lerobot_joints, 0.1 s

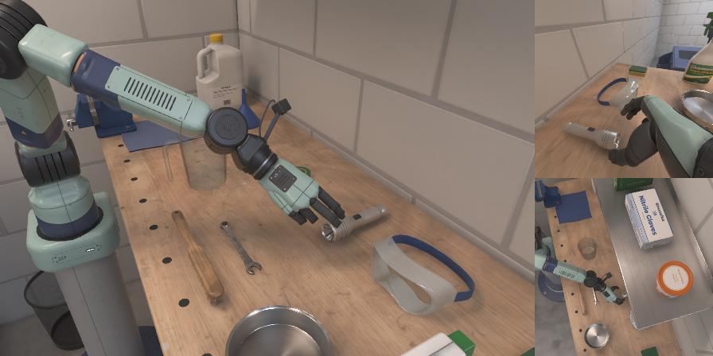R joints -6 35 47 93 111 -19 -79, 502 472 92, -7 61 -79, 99 11 0, 66, tips 15 7 125, 24 87 125, 6 88 125, -10 40 66, -21 39 60. Camera 1003 112 518, -78 38 -51, 45 89 -2
{"j1.pos": -6.1, "j2.pos": 35.1, "j3.pos": 47.5, "j4.pos": 93.3, "j5.pos": 111.2, "j6.pos": -18.5, "j7.pos": -78.5, "grip.pos": 69, "thumb_x.pos": 15.0, "thumb_y.pos": 6.7, "thumb_z.pos": 124.5, "index_x.pos": 23.5, "index_y.pos": 87.4, "index_z.pos": 125.4, "middle_x.pos": 6.0, "middle_y.pos": 87.6, "middle_z.pos": 125.4, "ring_x.pos": -9.7, "ring_y.pos": 40.3, "ring_z.pos": 66.2, "little_x.pos": -20.9, "little_y.pos": 39.2, "little_z.pos": 59.5}

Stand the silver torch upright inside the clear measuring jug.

{"j1.pos": -12.8, "j2.pos": 36.9, "j3.pos": 39.9, "j4.pos": 92.9, "j5.pos": 103.6, "j6.pos": -15.3, "j7.pos": -69.1, "grip.pos": 51, "thumb_x.pos": 15.0, "thumb_y.pos": 14.7, "thumb_z.pos": 124.5, "index_x.pos": 23.5, "index_y.pos": 83.4, "index_z.pos": 125.4, "middle_x.pos": 6.0, "middle_y.pos": 83.6, "middle_z.pos": 125.4, "ring_x.pos": -9.7, "ring_y.pos": 40.3, "ring_z.pos": 65.2, "little_x.pos": -20.9, "little_y.pos": 39.2, "little_z.pos": 58.5}
